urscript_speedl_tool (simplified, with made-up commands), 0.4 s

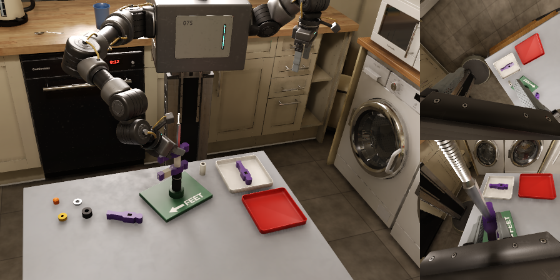R -44 842 1105, 57 64 51, 66 0 -75, 26. L 352 622 1345, 0 100 0, -44 0 -90, 110. Camera 1050, 4 58 81, 100 -7 0

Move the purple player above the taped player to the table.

right: speedl(in_tool([0.087, -0.002, -0.074, 0.00, 0.00, 0.00]), a=5)
right: rq_move(255)
left: speedl(in_tool([0.000, 0.000, 0.000, 0.00, 0.00, 0.00]), a=5)
left: rq_move(0)
